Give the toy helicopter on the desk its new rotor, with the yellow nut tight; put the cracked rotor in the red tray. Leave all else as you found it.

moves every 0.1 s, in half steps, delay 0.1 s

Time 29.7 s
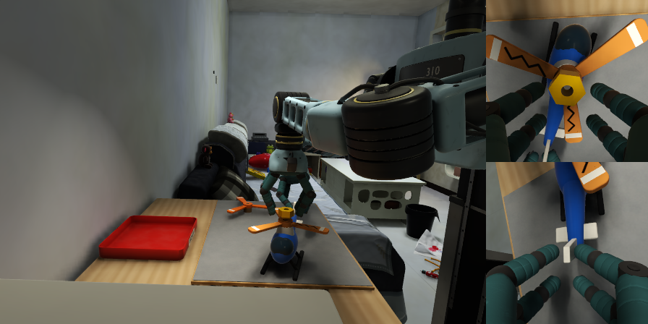C510 R540565445504579439410530532014t519485631i519515631m481514631r481485631e601529520 L527554412500600500401500517044t518530631i519471631m481471631r481529631e544505338

L520500482500648500500
L516498478500650500500
L512500476500650500500
Ri500500499 L509498474500650500500
L503498474500648500500
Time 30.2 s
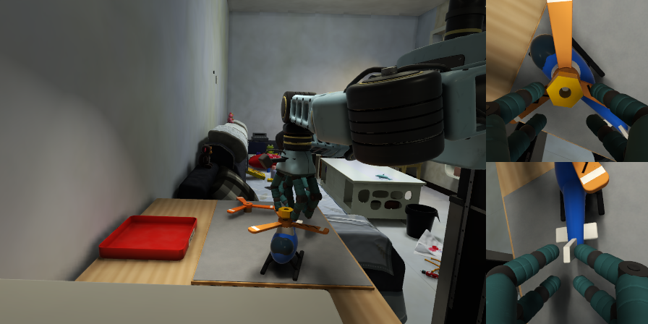C510 R540565445504579439410530532014t519485631i519515631m481514631r481485631e601529520 L531554409500600500463500593044t518530631i519471631m481471631r481529631e544500334

L499498475500648500500
L494500475499648498500
Ri500500501 L489500478499650498500
L484498482500650500500
L483498484500642500500
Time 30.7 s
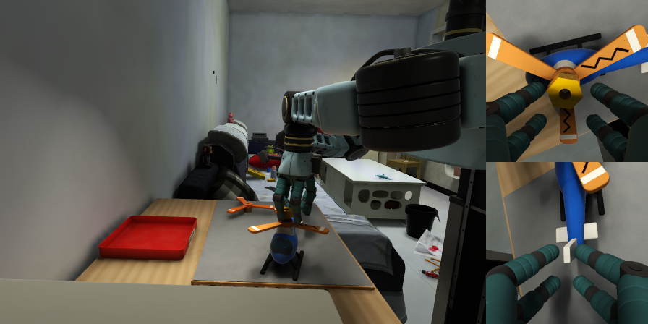C510 R540565445504579439410530532014t519485631i519515631m481514631r481485631e601529520 L530554404500600500560500580044t518530631i519471631m481471631r481529631e544497329

L488500489500604500500
hold
hold
hold
hold
